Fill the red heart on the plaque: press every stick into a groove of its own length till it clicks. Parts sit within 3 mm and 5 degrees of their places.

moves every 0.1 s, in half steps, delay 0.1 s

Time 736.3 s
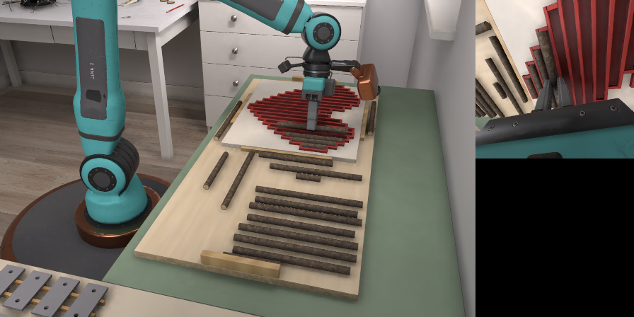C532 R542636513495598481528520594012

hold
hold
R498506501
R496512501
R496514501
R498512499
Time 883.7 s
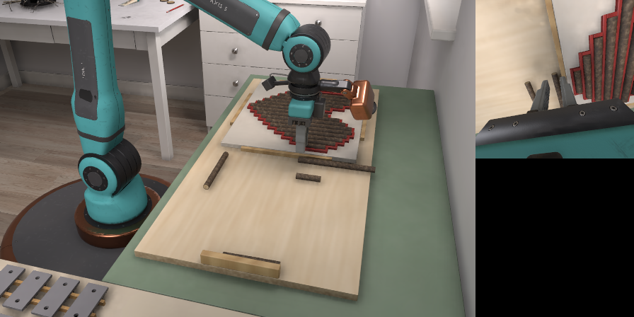C532 R536634485500600500529500596022

R598502471
R582512476
R562518481
R536518490
R518516495
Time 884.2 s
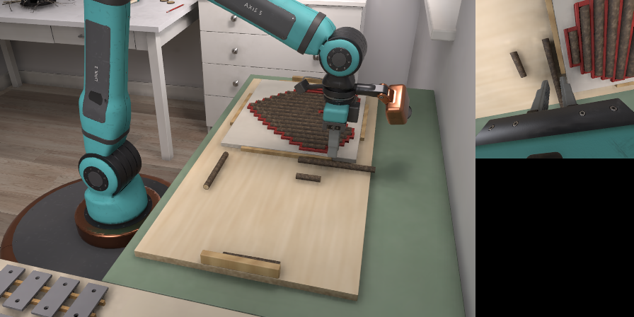C532 R552636481500600501529500596022

hold
R502506501
hold
hold
R498498501
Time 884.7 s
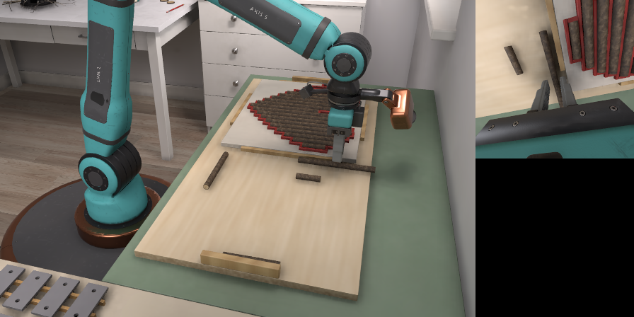C532 R553638480500600500529500596022

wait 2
R498506501
R497516503
R497524503
R497524503
R499518502
R499512502
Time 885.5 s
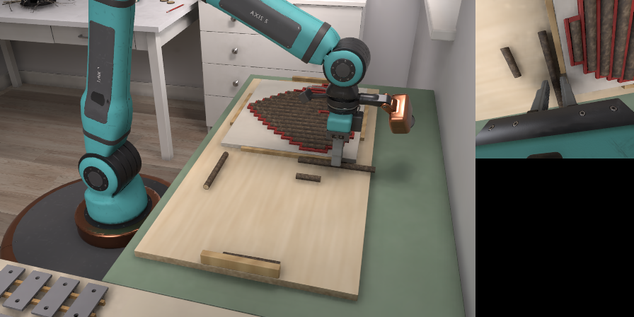C532 R553641480500600500529500596022

R499508502
hold
hold
hold
R498498501498498499478
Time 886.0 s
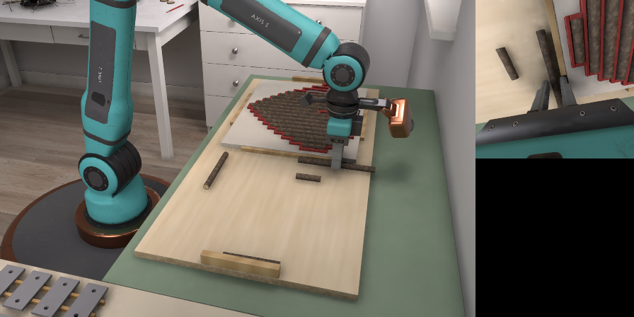C532 R553643481500600500529500596022

hold
hold
R498498501500500500500
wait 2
R500488500
R499478502
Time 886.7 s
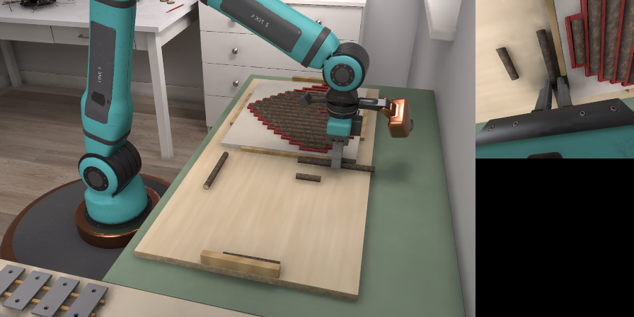C532 R553643481500600500528500596012

R499460510
R499448525498500499500
R502440551
R504442576496500501500
R508456607493500502500
